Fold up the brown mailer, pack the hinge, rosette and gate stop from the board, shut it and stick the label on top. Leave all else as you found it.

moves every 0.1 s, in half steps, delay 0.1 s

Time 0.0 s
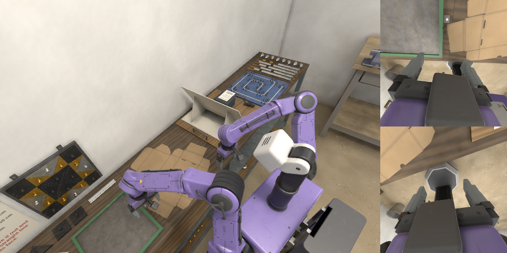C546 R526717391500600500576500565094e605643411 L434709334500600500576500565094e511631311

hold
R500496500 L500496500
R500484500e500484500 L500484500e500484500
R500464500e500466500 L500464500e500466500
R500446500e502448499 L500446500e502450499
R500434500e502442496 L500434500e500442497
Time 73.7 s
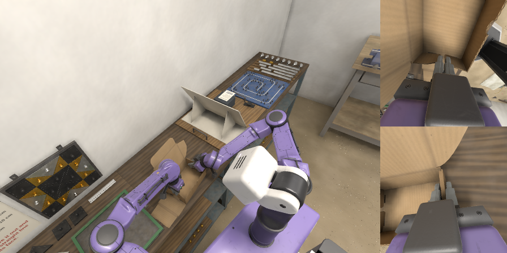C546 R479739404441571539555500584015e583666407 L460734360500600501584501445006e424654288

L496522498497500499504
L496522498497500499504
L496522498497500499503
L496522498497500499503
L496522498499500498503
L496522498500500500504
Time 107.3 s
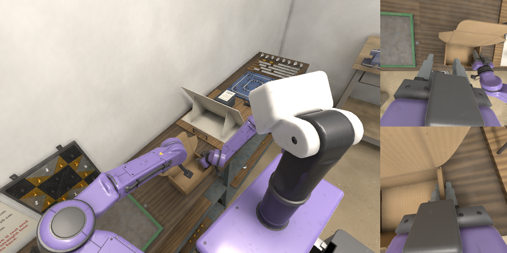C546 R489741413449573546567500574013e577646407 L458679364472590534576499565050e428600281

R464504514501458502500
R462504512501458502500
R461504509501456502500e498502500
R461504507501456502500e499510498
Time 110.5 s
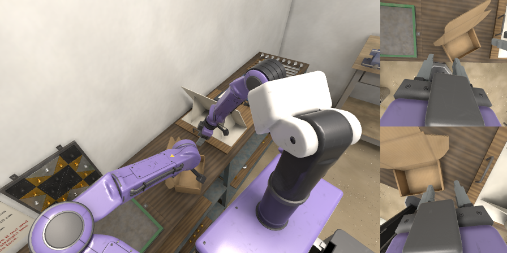C546 R495696415458590508518500598050e546580368 L469671354472590533576500565050e433592277

R533368471e530438380
R534368469e532448378
R529392474e527464402
R520432484e516480438
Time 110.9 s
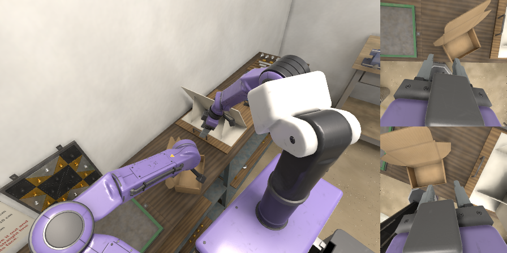C546 R500676410458590508518499598050e551571349 L469671354472590533576500565050e433592277

Re508492473
R502490500
hold
hold
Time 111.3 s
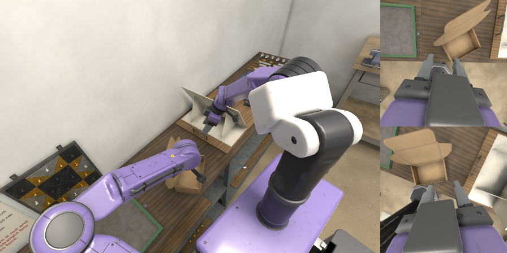C546 R501672410458590507518500598050e552570346 L469671355472590533576500565050e433592277

hold
hold
R502498499
R503496497 L502498499
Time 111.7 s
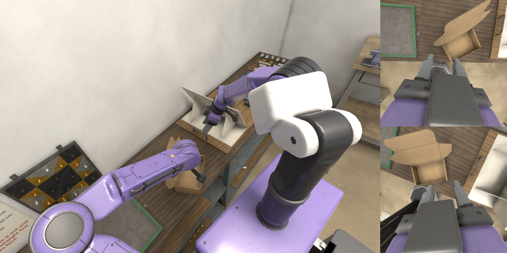C546 R501672409458590508518500598050e552570346 L469671354472590533576500565050e433592277

hold
hold
hold
hold
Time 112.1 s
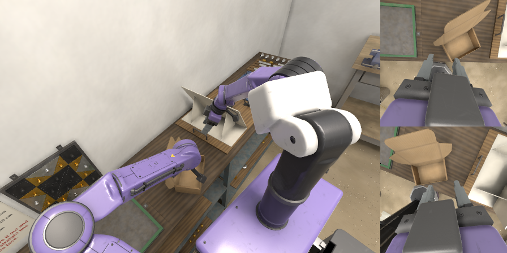C546 R501671409458590508518500598050e552570345 L469671354472590533576500565050e433592277

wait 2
B500500503
B500500507
B500500514
B500500521
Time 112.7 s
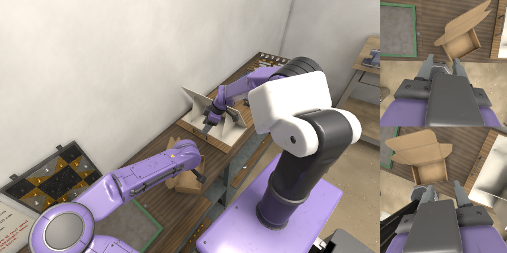C546 R500671409458590507517500599050e551570345 L469671353471590533575500566050e433592275

B500500528
L499500498 B500500533
B500500539
B500500545
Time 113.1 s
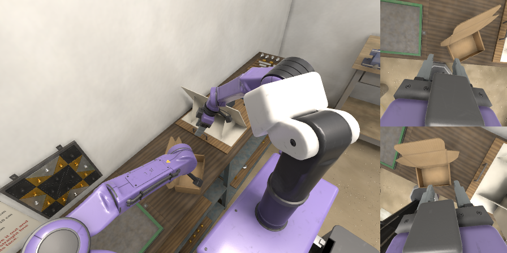C546 R489671405457590504509500600050e545570346 L463671347469590530570500572050e434592265

R498500499 B500500551
B500500556
B500500561
R499498497 B500500566
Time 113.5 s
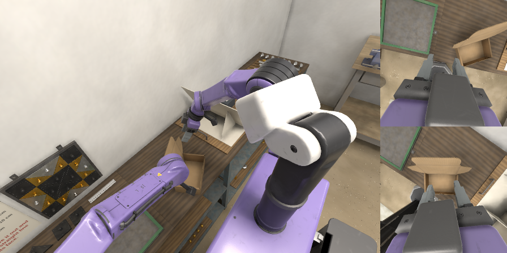C546 R472671396457590497494500600050e535570345 L454671335465590525558500581050e438592248

L499500497 B500500570
B500500574
B500500577
B500500581
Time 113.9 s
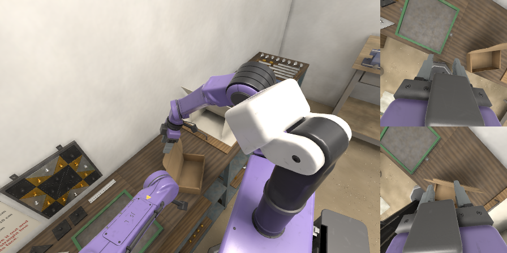C546 R450671379459590489474500597050e522570342 L445671316460590518541500591050e447592227

R498500499 B500500584
B500500586
B500500588
B500500590
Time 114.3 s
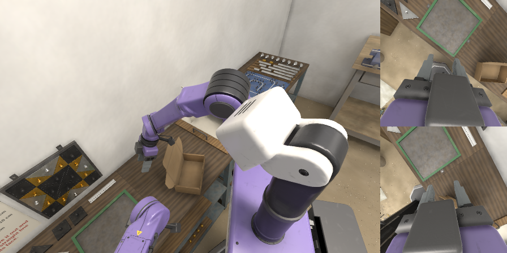C546 R429671354463590479452500588050e508570336 L439671292457590508518500598050e462592206

B500500591
B500500591
B500500591
B500500591
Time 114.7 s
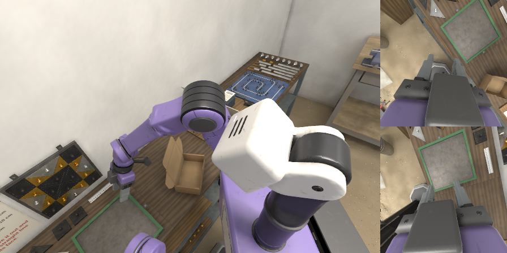C546 R414671323469590470431500572050e495570325 L440671265457590497492500600050e484592188

B500500590
B500500589
B500500587
B500500585
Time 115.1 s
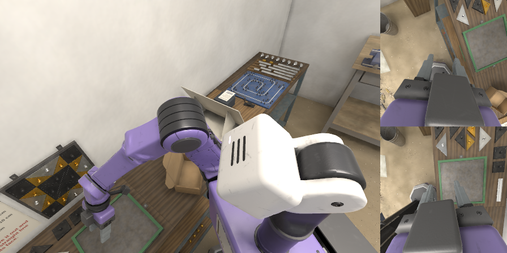C546 R408671289478590464415500553050e485570312 L448671240459590486467500594050e509592176

B500500582
B500500579
B500500575
B500500571
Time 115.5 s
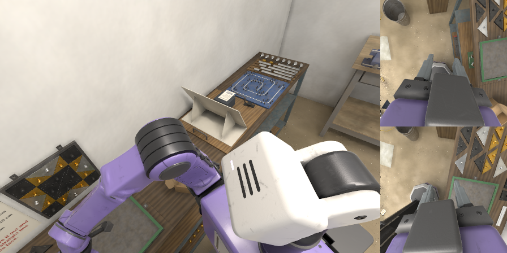C546 R409671258487590460405500532050e480570298 L460671219463590477446500584050e534592172

R500500502 B500500566
B500500562
B500500557
B500500552
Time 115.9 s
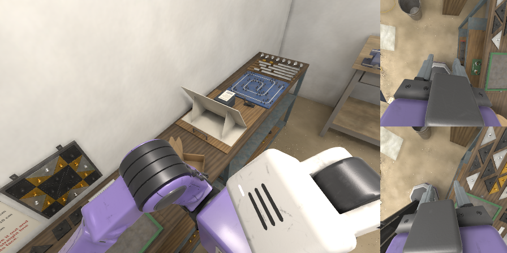C546 R416671234494590458401500513050e478570287 L473671205468590471432500573050e554592172

B500500546
R499500502 B500500540
L497500501 B500500534
B500500528
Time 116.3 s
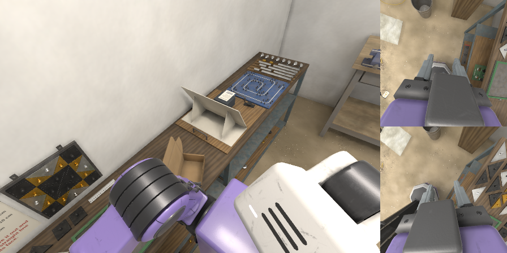C546 R423671218500590457400500501050e477570279 L483671197472590467423500564050e566592174

B500500522
R499500502 B500500516
R498500504 L499500502 B500500509
B498500503
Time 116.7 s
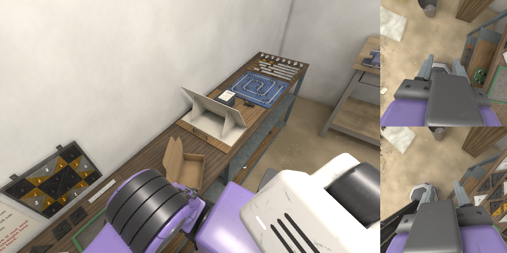C546 R427671212502590457400500495050e477570276 L488671193474590465419500559050e571592176

B493500499
B484500498
B474500496
B464500495
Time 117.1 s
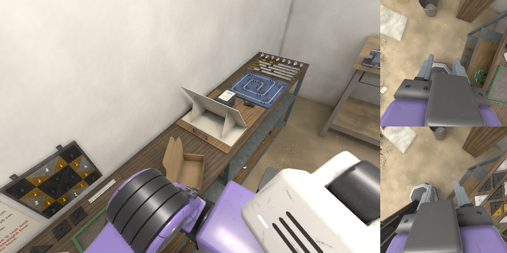C546 R428672214503591458400500495050e481570281 L489671196475590465419500559050e574592180

B456500494
B448501493
B441501492
B435501492
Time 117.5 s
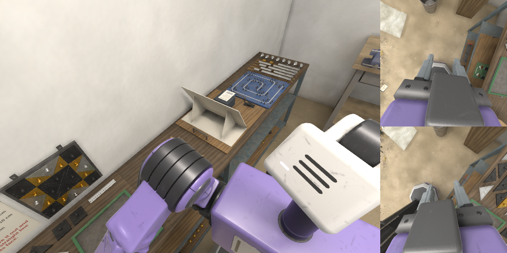C546 R438671233502591458400500497050e492570299 L499671213474590466420500561050e584592196

B431501493
B428501491
B427501492
R502498501 B426501492
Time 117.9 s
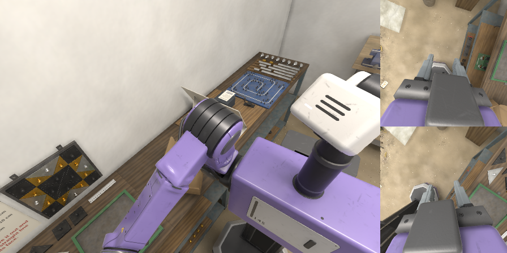C546 R454671259500590457400500499050e510570324 L514671237473590466422500562050e599592219

B427501492
B430501492
B434500492
B439500493
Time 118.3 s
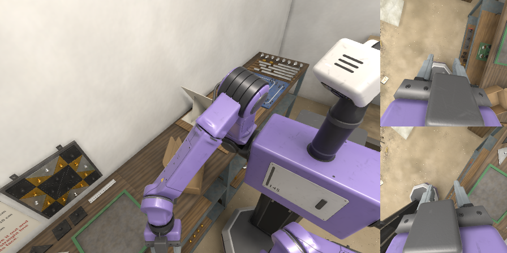C546 R471671285499590457400500502050e528570348 L530671262472590467424500564050e614592241

B445500493
B452500492
B460500494
B469500496
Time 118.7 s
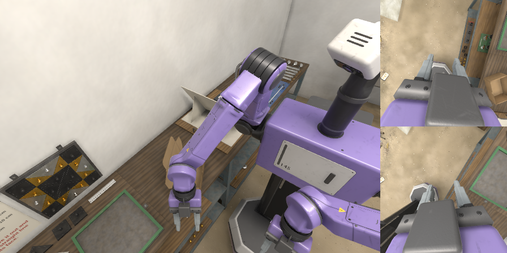C546 R484671304498590457400500504050e541570365 L543671280471590467425500566050e625592256

B479500497
B489500498
B497500496
B501500490
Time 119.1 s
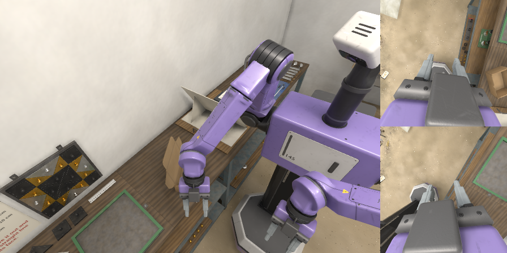C546 R489671311498590457400500504050e545570369 L547671287471590467425500566050e628592260

B502500479
L497500501 B502500467
R500498506 B502500457
L498498506 B502500448
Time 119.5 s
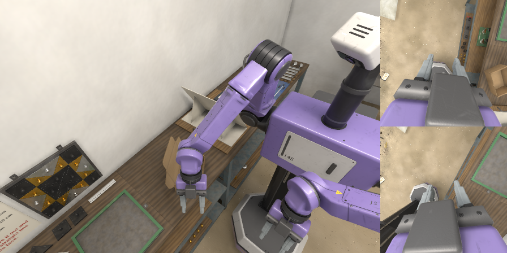C546 R484671317495591458401500511050e545570374 L541671289469590470430500571050e619592259

R499500504 B502500440
B503500432
L500500500500502500500 B503500426
R500500502 L500500502 B503500422
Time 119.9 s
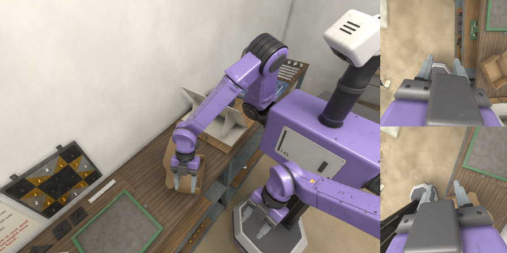C546 R477671340488590459404500528050e546570385 L528671302464590476443500582050e598592258

B503500418
B504500415
R500500502 B504500414
B504500415
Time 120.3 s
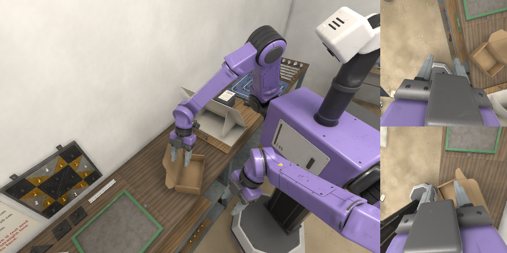C546 R473671371479590463413500550050e551570399 L514671322459590485465500594050e571592263

B504500416
B504500419
B503500424
B503500431
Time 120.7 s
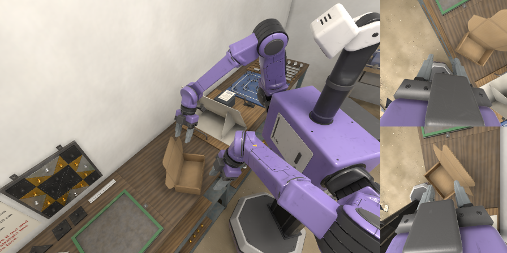C546 R476671402471590469427500568050e559570410 L505671345457590495487500599050e547592273

B503500438
B503500446
B502500455
R498500496 B501500465
